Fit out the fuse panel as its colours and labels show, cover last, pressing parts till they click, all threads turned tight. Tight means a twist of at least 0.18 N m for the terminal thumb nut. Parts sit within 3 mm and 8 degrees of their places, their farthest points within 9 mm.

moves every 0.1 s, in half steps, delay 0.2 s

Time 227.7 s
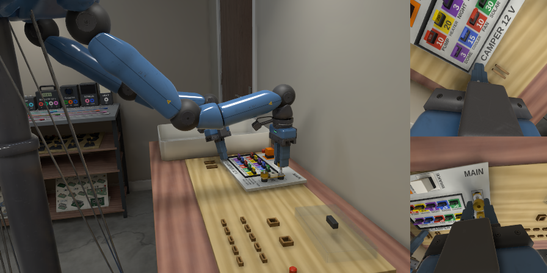C517 R562607512500600500530500405026e485557495 L516619562522593470418501443000e427545571

R503502501500426500500
R503502501500402500500
R504504500500394500500
R504504500500392500500
R504502500500390500500
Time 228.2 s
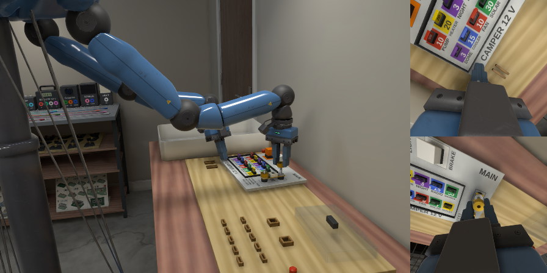C517 R562607513500600500575500434026e485557495 L516619562522593470418501443000e427545571

R503502501498390501500
R503502501498390501500
R503504501500390500500
R504504500500392500500
R504502500500392500500
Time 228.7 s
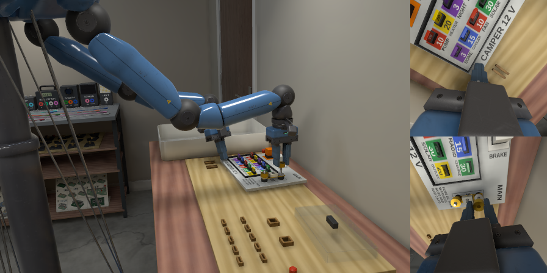C517 R562607513500600500591500541026e485557495 L516619562522593470418501443000e427545571

R505502502500390500500
R504504503500394500500
R503504501500416500500
R503502501500442500500
R504502500500468500500
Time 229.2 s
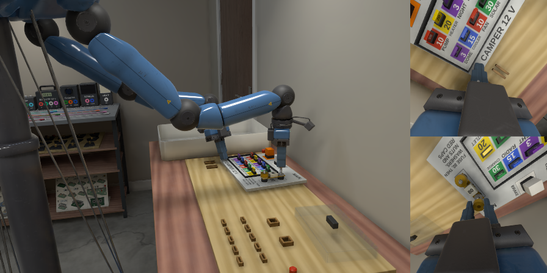C517 R562607513500600500515500599026e485557495 L516619562522593470418501443000e427545571

hold
hold
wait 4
R503506501
R503508501
R503510501
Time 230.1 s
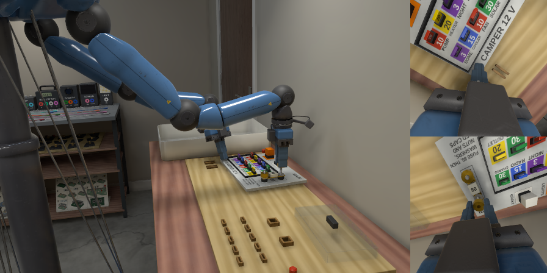C517 R562607513501600500495500600026e485557495 L516619562522593470418501443000e427545571

R504510500
R504510500
R505510502
hold
hold
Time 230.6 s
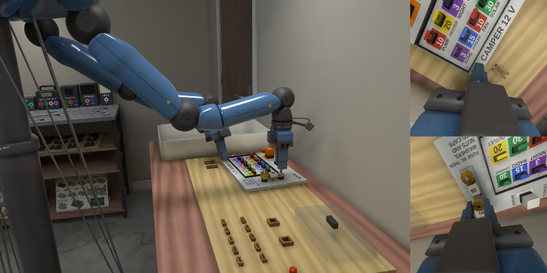C517 R562609513501600500495500600026e485557495 L516619562522593470418501443000e427545571

R503502501
hold
hold
R504506500
R504510500
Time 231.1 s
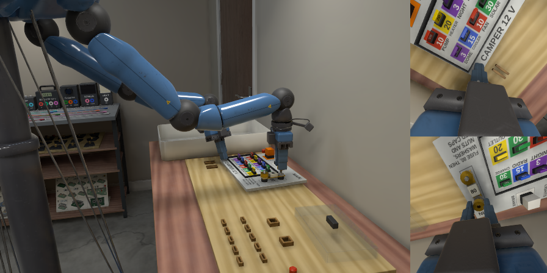C517 R562609513501600500495500600026e485557495 L516619562522593470418501443000e427545571

R504514503
R504518503
R503516501
R504512500
hold
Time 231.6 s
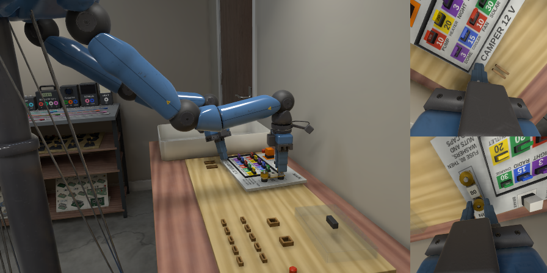C517 R562612513501600500495500600026e485557495 L516619562522593470418501443000e427545571

hold
R505504502501528502500
R505504502501560502500
R505504502500584500500
R505504502500602500500
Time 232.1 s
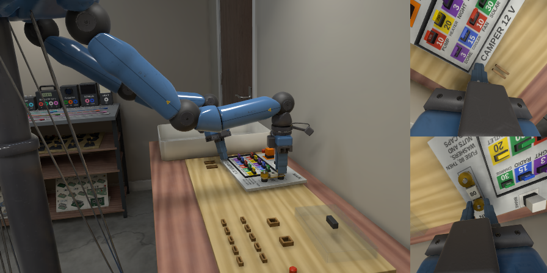C517 R562613513500600500503500600026e485557495 L516619562522593470418501443000e427545571

R505504502500610500500
R505504502500610500500
R505504502500610500500
R504504500500610500500
R504504500500612500500
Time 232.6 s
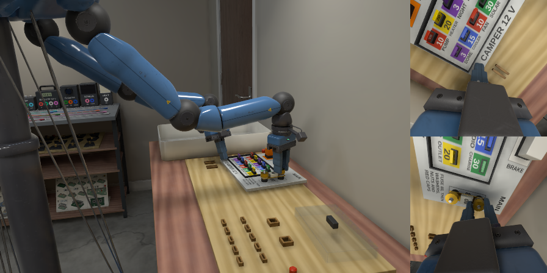C517 R562613513500600500582500557026e485557495 L516619562522593470418501443000e427545571

R503504501500612500500
R504504503500610500500
R504504503500610500500
R504504503500610500500
R503504501500608500500
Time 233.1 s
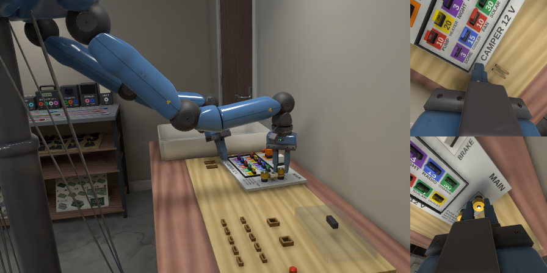C517 R562613513500600500591500458026e485557495 L516619562522593470418501443000e427545571

R503504501500608500500
R503504501500610500500
R503504501500610500500
R504504503500610500500
R504504503500610500500
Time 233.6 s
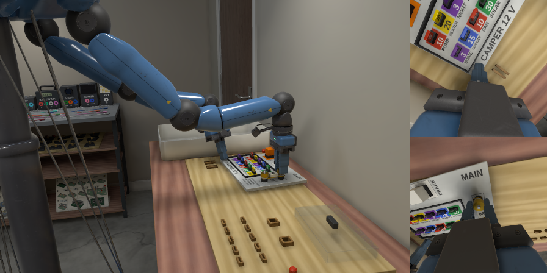C517 R562613513500600500509500400026e485557495 L516619562522593470418501443000e427545571

R504504503500610500500
R504504503500610500500
R504504503500610500500
R504504503500610500500
R504504503500610500500
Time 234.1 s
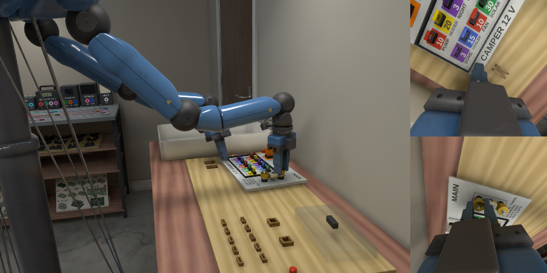C517 R562613513500600500418500442026e485557495 L516619562522593470418501443000e427545571

R504504503500610500500
R504504503500610500500
R504504503500610500500
R504504503500606500500
R504504503500592500500
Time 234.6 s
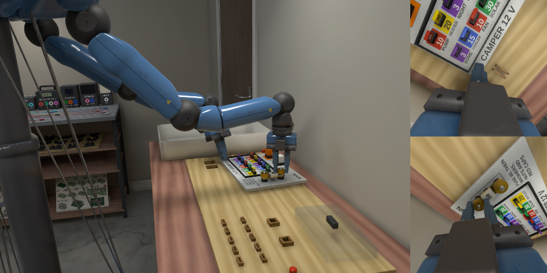C517 R562613513500600500409500541026e485557495 L516619562522593470418501443000e427545571

R504504503500572500500
R504504503500540500500
hold
hold
R504504503500500500510
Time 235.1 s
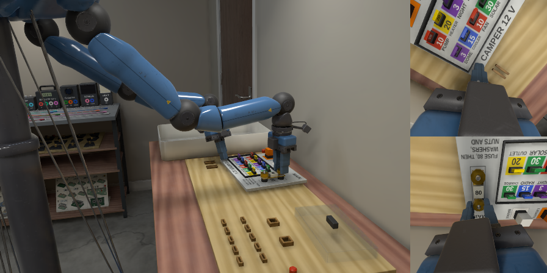C517 R562613513500600500461500592026e485557495 L516619562522593470418501443000e427545571

R504504503500500500509
hold
hold
R504504500
R504504500
R504504500500494500500
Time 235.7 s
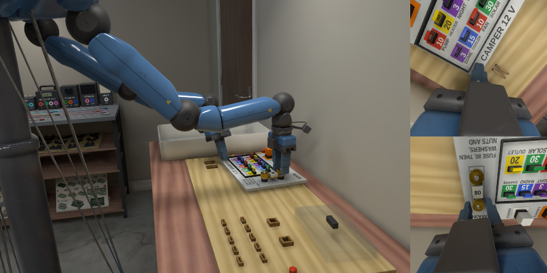C517 R562613513500600500462500592035e485557495 L516619562522593470418501443000e427545571

R504502500500472500500
R504502500500444500500
R503502501500416500500
R503504501500398500500
R503504501498392501500
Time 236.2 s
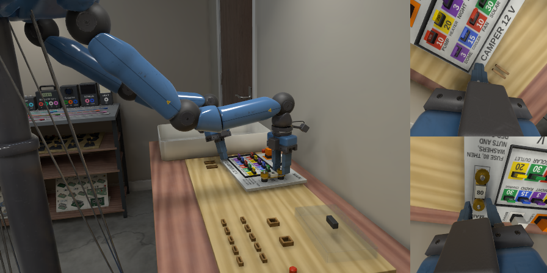C517 R562613513500600500448500585035e485557495 L516619562522593470418501443000e427545571

R504502500498392501500
R505502502501390502500
R505502502501390502500
R503502501500390500500
R503504501500390500500
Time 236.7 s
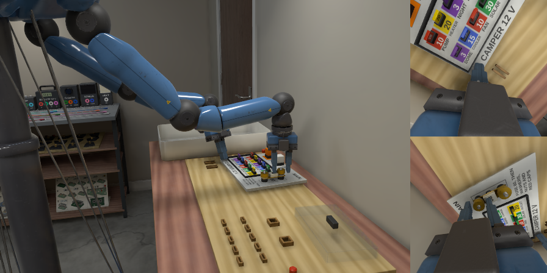C517 R562613513500600500400500495035e485557495 L516619562522593470418501443000e427545571

R503504501500390500500
R504502500500390500500
R503502501498390501500
R503502501498392501500
R503502501500390500500
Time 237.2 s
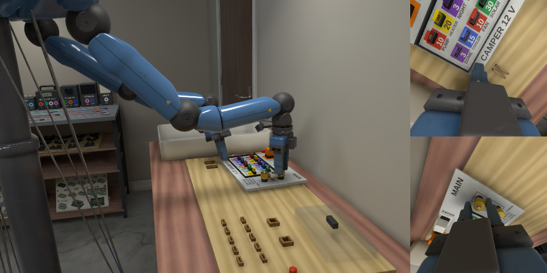C517 R562613513500600500454501411035e485557495 L516619562522593470418501443000e427545571

R504504500500390500500
R504504500500390500500
R505502502500390500500
R503502501498390501500
R503502501498390501500
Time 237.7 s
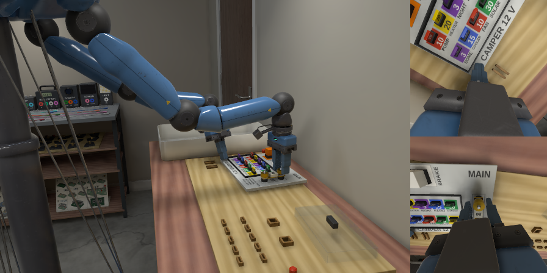C517 R562613513501600500545500411035e485557495 L516619562522593470418501443000e427545571

R503502501500392500500
R504502500501392502500
R504504500498390501500
R505502502500390500500
R501504502500390500500
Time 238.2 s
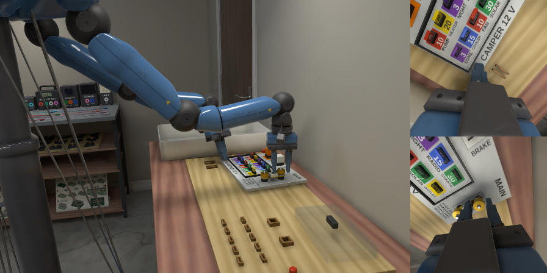C517 R562613513500600500600500504035e485557495 L516619562522593470418501443000e427545571

R503502501500390500500
R503504501500390500500
R505502502500394500500
R504502500500408500500
R504502500500428500500
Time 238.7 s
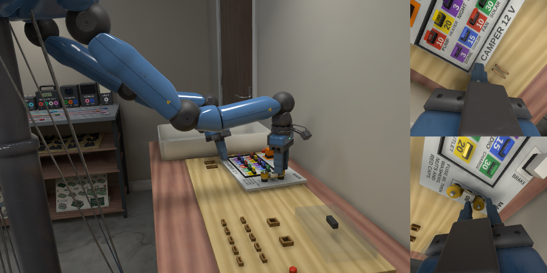C517 R562613513500600500547500588035e485557495 L516619562522593470418501443000e427545571

R503504501500460500500
hold
hold
hold
R504502500498500501465
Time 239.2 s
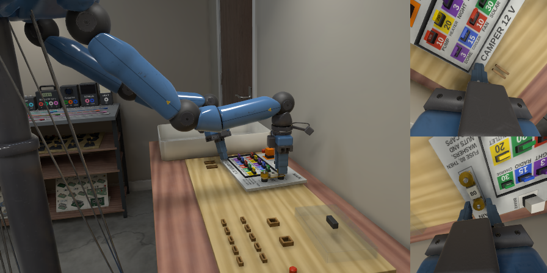C517 R562613513500600500495500600035e485557495 L516619562522593470418501443000e427545571

hold
hold
R503504501
hold
hold
hold
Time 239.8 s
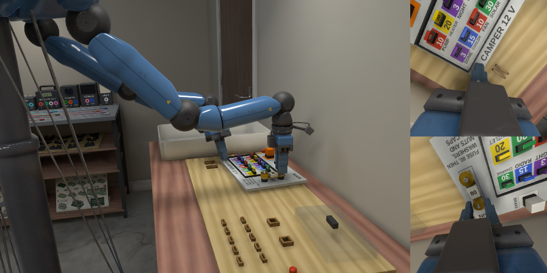C517 R562613513500600500495500600025e485557495 L516619562522593470418501443000e427545571

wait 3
R503504501501516502500
R503504501501542502500
R504504503500570500500
R504504503500594500500
R504504503500606500500
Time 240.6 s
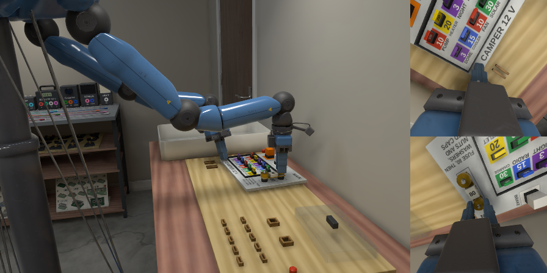C517 R562613513500600500510500600024e485557495 L516619562522593470418501443000e427545571

R503504501500608500500
R503504501500608500500
R503504501501610502500
R504504503501610502500
R504504503500610500500
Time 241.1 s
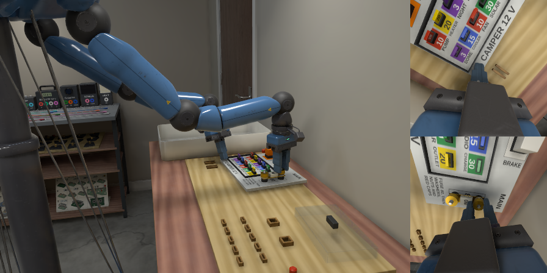C517 R562613513500600500587500548024e485557495 L516619562522593470418501443000e427545571

R504504503500610500500
R504504503500610500500
R503504501500610500500
R503504501500610500500
R503504501500610500500
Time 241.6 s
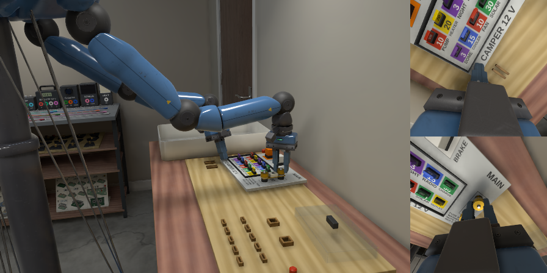C517 R562613513500600500586500449024e485557495 L516619562522593470418501443000e427545571

R504504503500610500500
R504504503500610500500
R504504503500610500500
R504504503500610500500
R503504501500610500500
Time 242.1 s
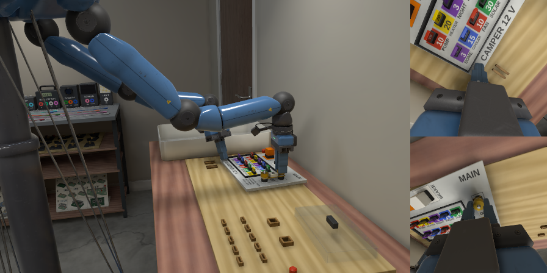C517 R562613513500600500499500400024e485557495 L516619562522593470418501443000e427545571

R503504501500610500500
R503504501500610500500
R504504503500610500500
R504504503500610500500
R504504503500610500500
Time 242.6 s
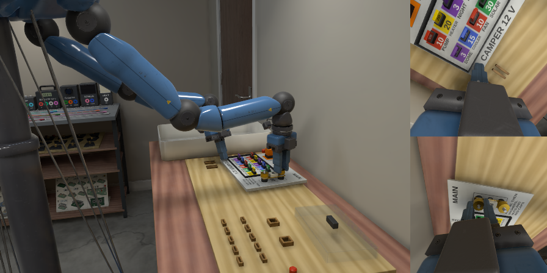C517 R562613513500600500413500451024e485557495 L516619562522593470418501443000e427545571

R504504503500610500500
R503504501500610500500
R503504501500610500500
R503504501500600500500
R504504503500582500500
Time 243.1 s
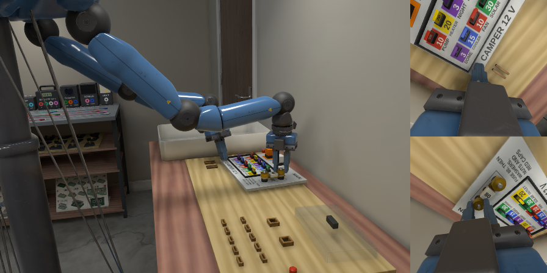C517 R562613513500600500414500551024e485557495 L516619562522593470418501443000e427545571

R504504503500556500500
R504504503500526500500
hold
hold
R503504501500498500510
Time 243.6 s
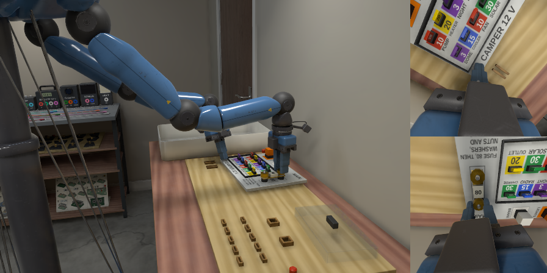C517 R562613513500600500461500592024e485557495 L516619562522593470418501443000e427545571

hold
hold
hold
R505502502500496500500
R505502502500472500500
R504502500500444500500
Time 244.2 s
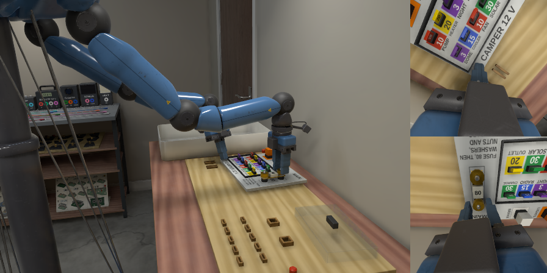C517 R562613513500600500461500592034e485557495 L516619562522593470418501443000e427545571

R504502500500418500500
R504504500500400500500
R503504501500392500500
R503502501498390501500
R503502501498390501500
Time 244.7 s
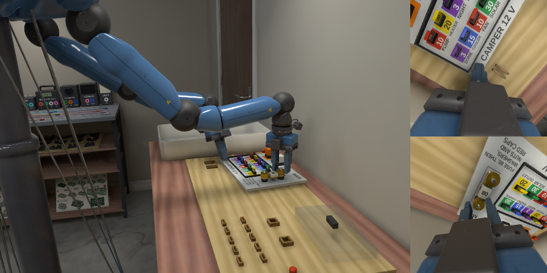C517 R562613513500600500422500563034e485557495 L516619562522593470418501443000e427545571

R504502500501390502500
R504504500501390502500
R505502502500390500500
R503504501500390500500
R503504501500390500500
